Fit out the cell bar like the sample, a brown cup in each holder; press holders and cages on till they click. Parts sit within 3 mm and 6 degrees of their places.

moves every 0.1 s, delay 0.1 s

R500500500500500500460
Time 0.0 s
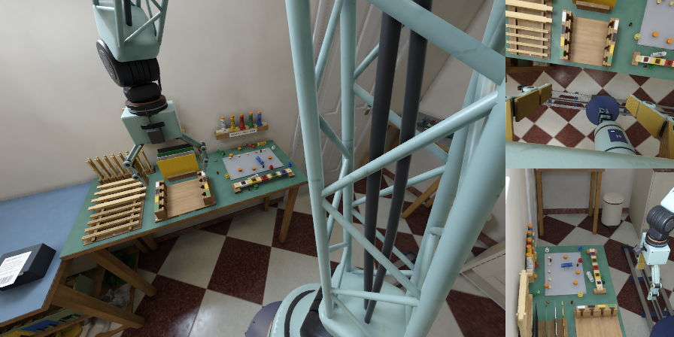C541 R435601356500600500593500536176e506448292

R501496503500500500460
R502491508500500500460
R506499520500500499460
R509517534501500498460
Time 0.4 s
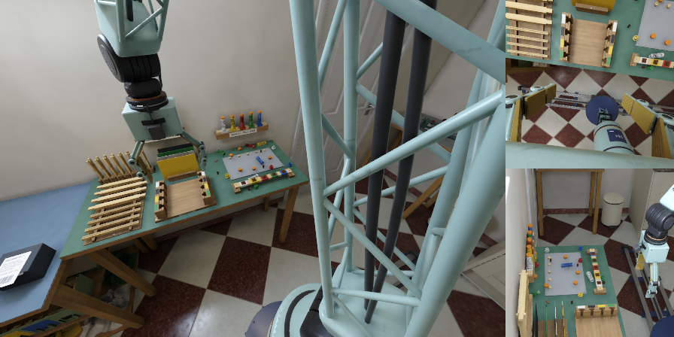C541 R436599360500600500593500536146e506448293

R511533544501500496460
R513538546503500494460
R513539547504500493460
R514539547505500493460
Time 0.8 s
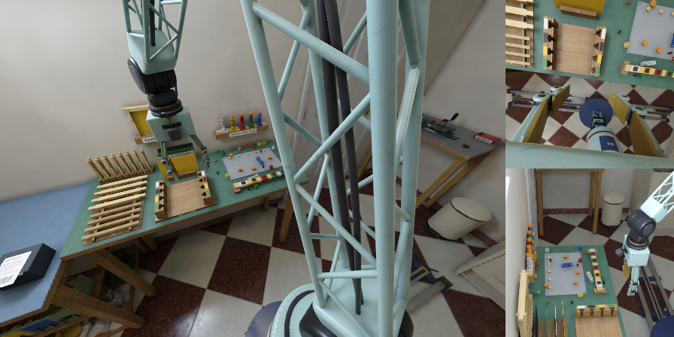C541 R441615379507600501593493536088e497456310

R514539548505500493460
R514539547506500492466
R513540547506500492500
R513539547506500492500
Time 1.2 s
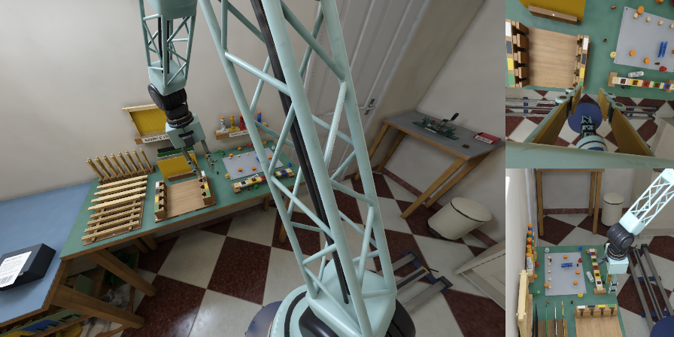C541 R447629396517598504592483535040e489464324

R513539548506499493500
R513540547506499493500
R513539545506499493500
R513538543505499494500
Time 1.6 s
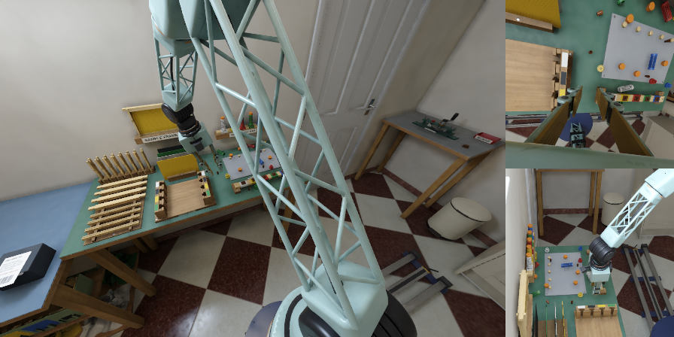C541 R453648419528596509589471534040e478482346

R511533536505499495500
R510529529
R508523520
R507518512
